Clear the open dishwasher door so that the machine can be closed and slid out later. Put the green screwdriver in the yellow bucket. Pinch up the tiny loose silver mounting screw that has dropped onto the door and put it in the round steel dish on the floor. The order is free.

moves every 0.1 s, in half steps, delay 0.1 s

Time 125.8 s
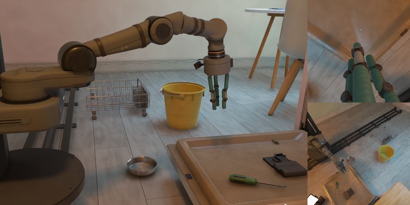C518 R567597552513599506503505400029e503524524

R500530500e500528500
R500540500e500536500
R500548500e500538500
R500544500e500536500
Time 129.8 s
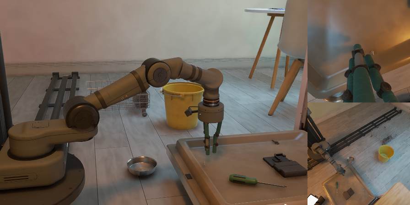C518 R558643540504600503551500414022e501558516

R485506481495470507500
R489520482497480504500
R488532486500490502500
R493536493
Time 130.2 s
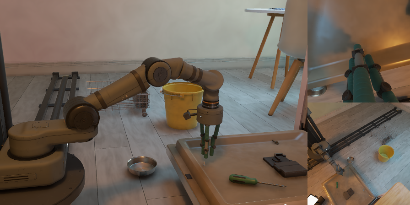C518 R555646536501600500566500425022e502558515

R496534499
R500526500
R500518498
hold
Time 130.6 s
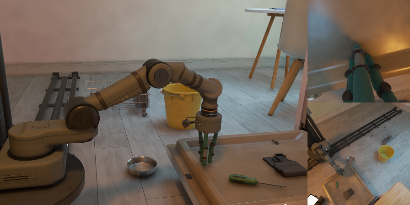C518 R554652536500600500566500425022e503560515

R500502500
hold
hold
hold
R497500495500500500477
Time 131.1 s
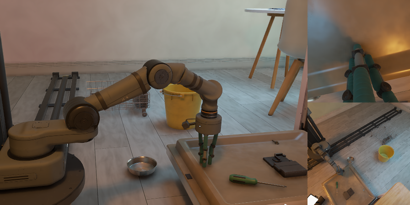C518 R554653535500600500566500425023e503560515

R493500491
R495500493
hold
hold
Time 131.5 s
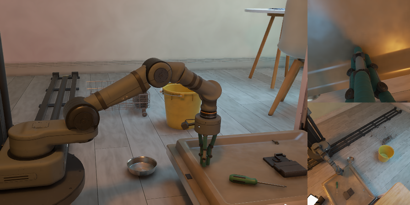C518 R553653534500600501566500425003e502558514

hold
R495486503500502500500
R488472510500506500500
R478456521498510500500
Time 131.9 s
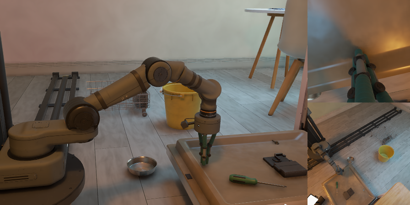C518 R552650535501600501565500424002e501556514

R469450529498512500500
R457448539500516500500
R445454547500520502500
R438468556500526502500
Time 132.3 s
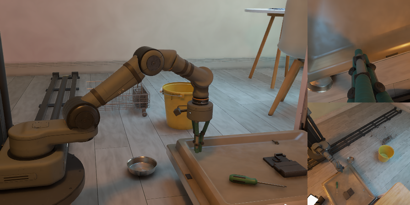C518 R543639543501600500555500416002e493546518

R433484561498532502500
R428498565498532502500
R425508568500530502500
R426522566500530500500
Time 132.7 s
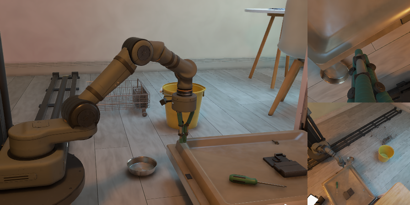C518 R528638557500600500534499406002e484541527

R426536564500528500500
R431548561500524500500
R433554558500520500500
R438560556502518500500
